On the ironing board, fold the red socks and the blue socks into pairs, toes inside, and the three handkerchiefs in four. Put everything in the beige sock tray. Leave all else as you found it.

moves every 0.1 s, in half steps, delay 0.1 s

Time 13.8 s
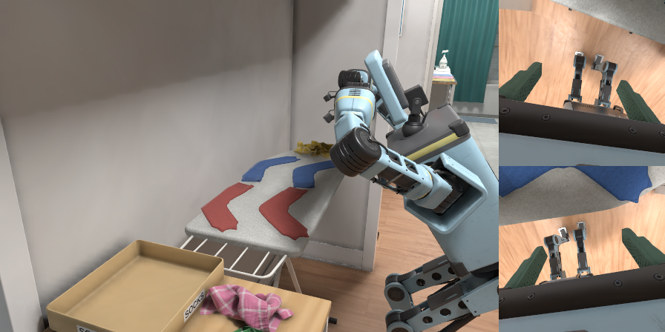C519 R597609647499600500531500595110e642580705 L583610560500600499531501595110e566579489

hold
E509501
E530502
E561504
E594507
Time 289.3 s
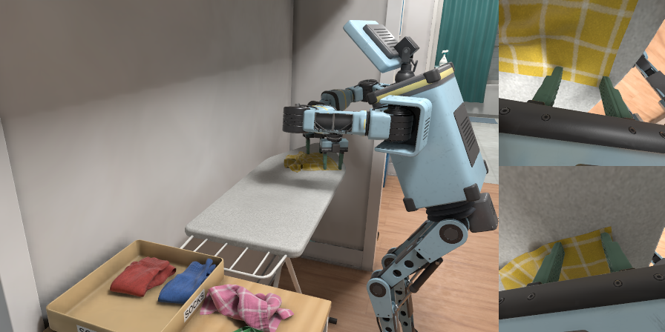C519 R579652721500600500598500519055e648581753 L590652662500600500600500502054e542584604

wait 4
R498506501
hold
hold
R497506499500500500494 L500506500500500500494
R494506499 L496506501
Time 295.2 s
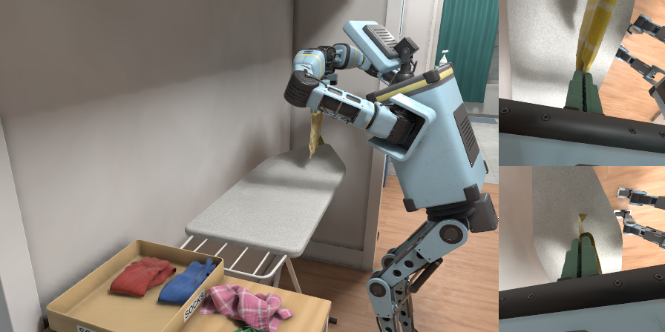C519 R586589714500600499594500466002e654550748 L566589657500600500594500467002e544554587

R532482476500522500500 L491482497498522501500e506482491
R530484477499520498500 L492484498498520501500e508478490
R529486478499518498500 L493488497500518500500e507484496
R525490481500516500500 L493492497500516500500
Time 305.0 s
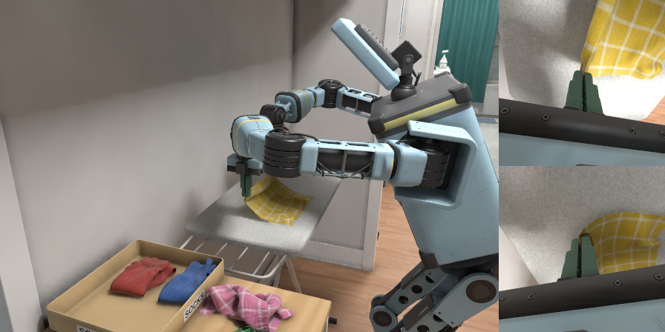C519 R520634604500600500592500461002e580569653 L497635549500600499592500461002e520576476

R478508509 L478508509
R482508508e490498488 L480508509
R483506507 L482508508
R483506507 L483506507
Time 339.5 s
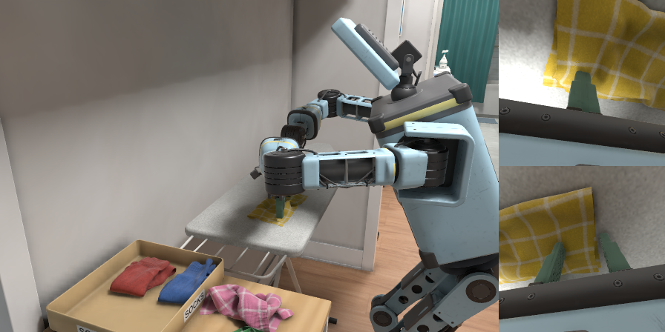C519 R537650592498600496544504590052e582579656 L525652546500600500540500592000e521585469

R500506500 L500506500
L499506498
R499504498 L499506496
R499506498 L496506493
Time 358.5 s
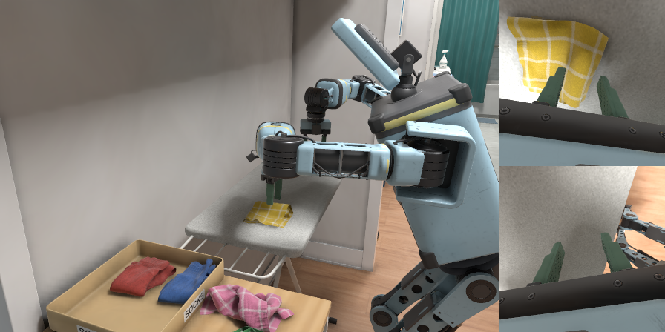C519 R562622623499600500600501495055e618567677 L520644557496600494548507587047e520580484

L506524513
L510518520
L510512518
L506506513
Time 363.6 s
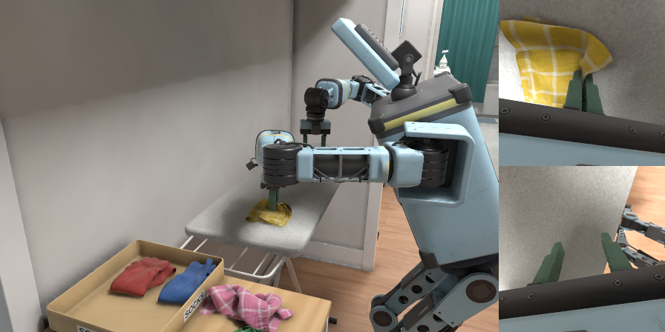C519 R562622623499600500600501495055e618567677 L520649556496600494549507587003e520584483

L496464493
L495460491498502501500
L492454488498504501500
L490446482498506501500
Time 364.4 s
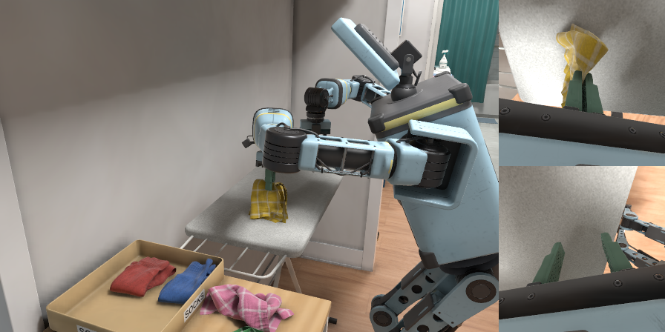C519 R562622623499600500600501495055e618567677 L516630551496600493554508584003e521572477

L474456458495520506500
L469468455495526506500
L466472452494532508500
L463478449493536511500
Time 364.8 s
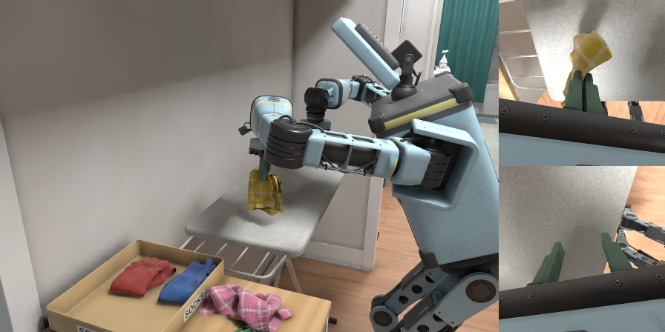C519 R562622623499600500600501495055e618567677 L510617541491599491567513573003e522568469

L460480446493536513500
L457482444495534510500
L455482443495534510500e515494443
L455486443495532510500e517494447
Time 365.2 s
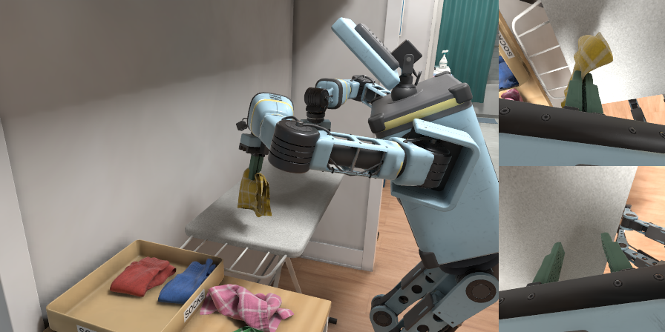C519 R562622623499600500600501495055e618567677 L502613529481598490583521552003e524566458

L456488447495530510500e517498448
L457490451495528510500
L457492451496526508500
L462496453496524508500
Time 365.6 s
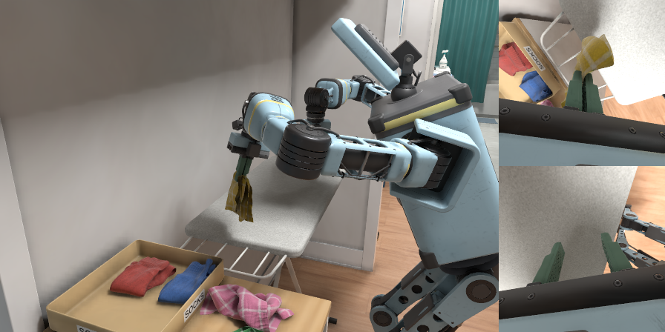C519 R562622623499600500600501495055e618567677 L492610517472596493591529531002e528566447

L466496458496520508500
L470496463497518505500
L471496469497516505500
L475498472497514505500
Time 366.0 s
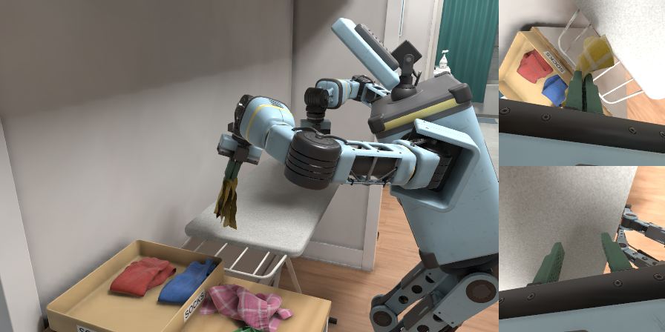C519 R562622623499600500600501495055e618567677 L484609507467594496593534515002e531568439

L478500476497512503500
L480500477499510503500
L483498480499508504500
L490498488
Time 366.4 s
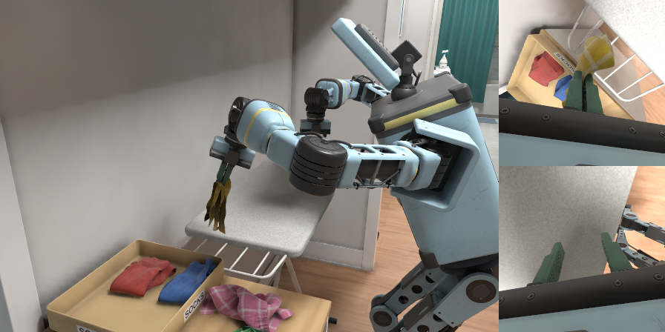C519 R562622623499600500600501495055e618567677 L479609502464593497593536505002e533569435

L497500497500502500500
hold
hold
hold
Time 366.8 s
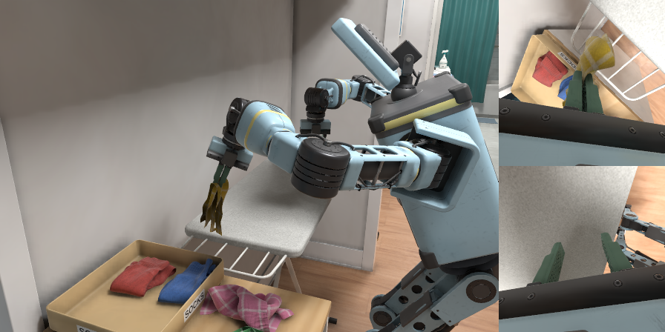C519 R562622623499600500600501495055e618567677 L478609500463593498593537503002e534570434

hold
B500501500
B500506500
B500513500
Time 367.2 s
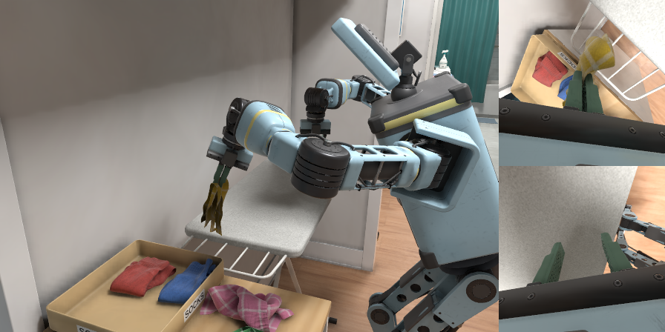C519 R562622623499600500600501495055e618567676 L478609500463593498593537503002e534570434

B500521500
B500527499
B500530499
B499530499
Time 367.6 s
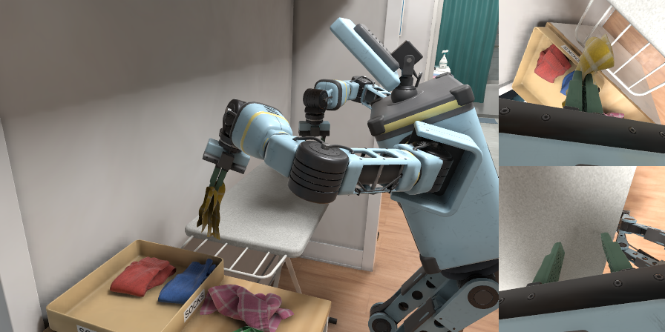C519 R559622615499600500600501495055e616567669 L475609492463593498593537503002e531570426

B499527500
B500522500
B500515500
B500507500
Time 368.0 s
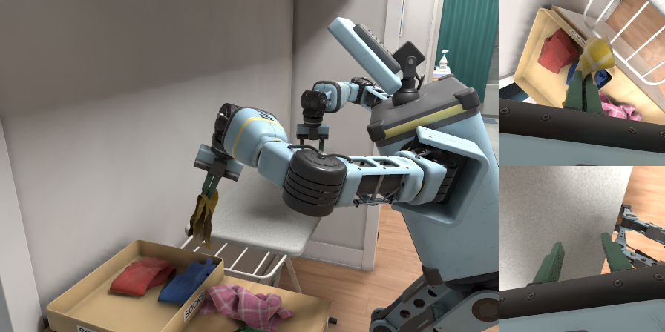C519 R556622604499600500600501495055e612567657 L472609481463593498593537503002e528570415

hold
hold
hold
hold
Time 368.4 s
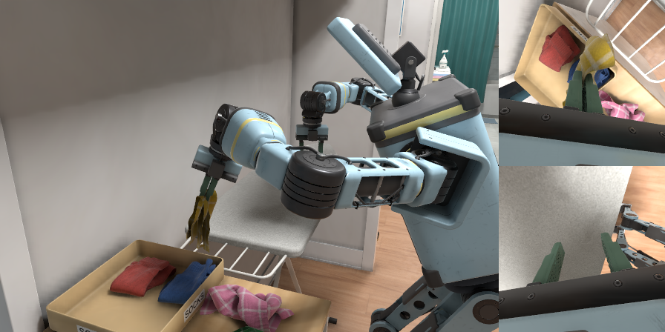C519 R556622602499600500600501495055e612567655 L471609479463593498593537503002e527570413

hold
hold
hold
hold
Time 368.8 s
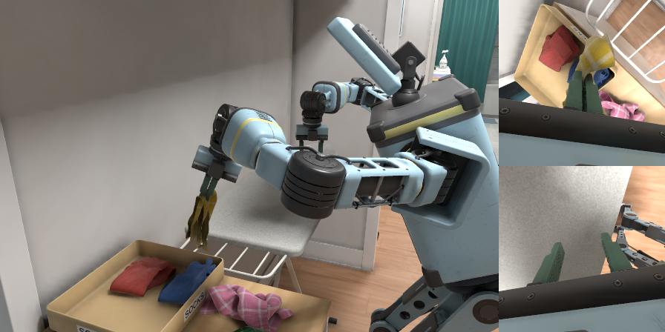C519 R556622602499600500600501495055e612567655 L471609479463593498593537503002e527570413

hold
hold
hold
hold
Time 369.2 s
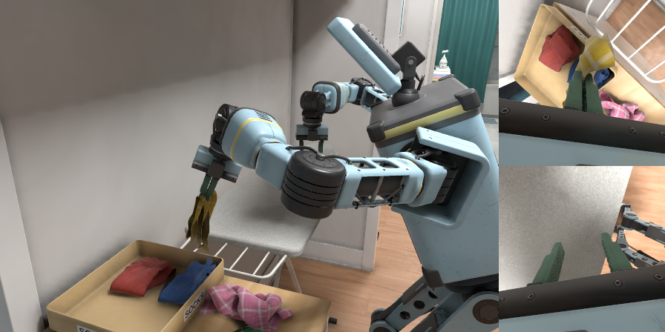C519 R556622602499600500600501495055e612567655 L471609479463593498593537503002e527570413

hold
L492500496501502502500
L484500490499504503500
L482500489499504503500
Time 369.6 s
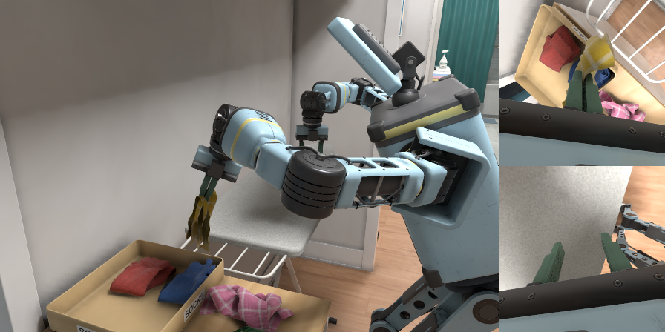C519 R556622602499600500600501495055e612567655 L470609479462593499593538503002e527570413

L482500489501504504500
L481500487501504504500
L481500485499504504500
L477500486499506504500
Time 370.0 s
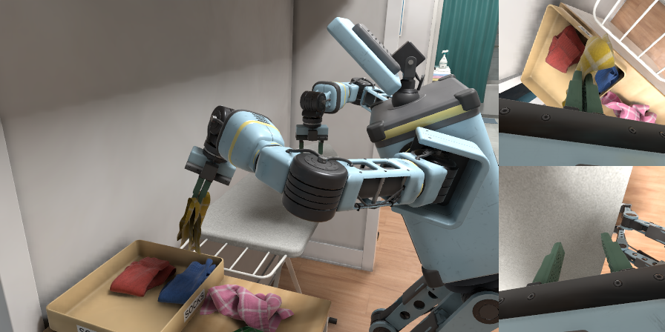C519 R556622602499600500600501495055e612567655 L466609476460592500592540500002e528571412

L474502485499506504500
L472502484499506504500
L471502482500508506500
L469502481500508506500
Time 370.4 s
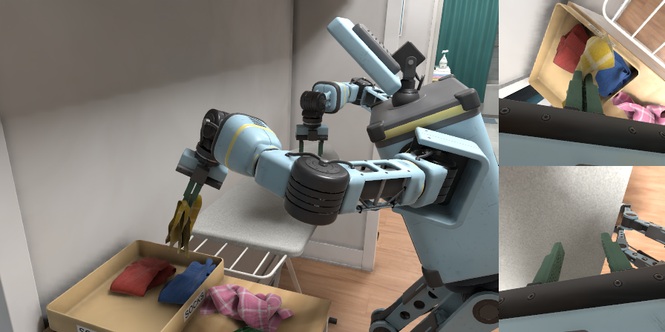C519 R556622602499600500600501495055e612567655 L461609473458591501590542496002e528572410

L466502477500508506500
L461502477501510508500
L459504475499510509500
L459506475499510509500
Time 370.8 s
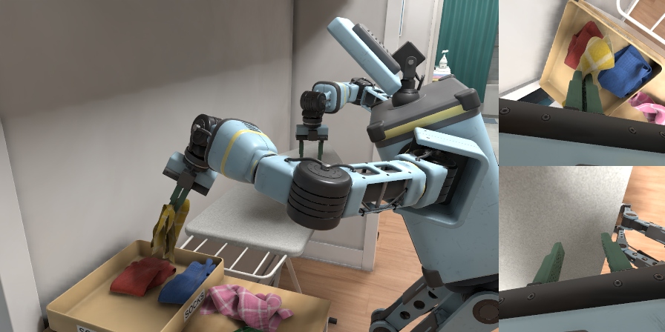C519 R556622602499600500600501495055e612567655 L453610468453588505588547490002e529573409

L456506474501512508500
L454508473501512510500
L451508471499512511500e501504497
L449510472499514511500e500502500
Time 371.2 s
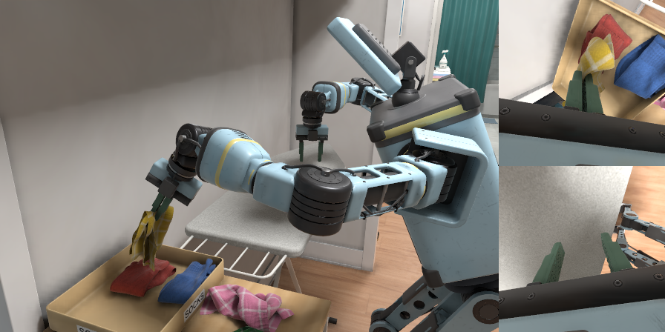C519 R556622602499600500600501495055e612567655 L443611463448585509583552482002e529576408

L449510472499514511500
L449512472500514513500
L447514473500514513500
L447516471499514511500
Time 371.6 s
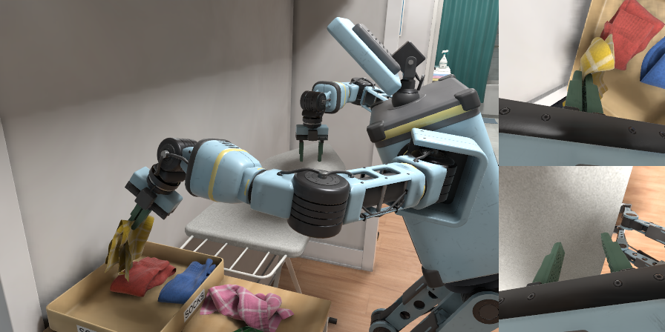C519 R556622602499600500600501495055e612567655 L433613457444582513578558474002e529577409

L449518470499514511500
L446522469501510508500
L444528469
L445534471
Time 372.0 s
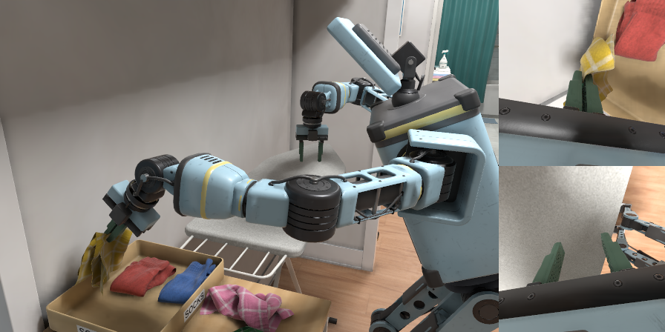C519 R556622602499600500600501495055e612567655 L420618450439577520569564466002e526581413

L449540472
L466544477
L486546483
L510544486
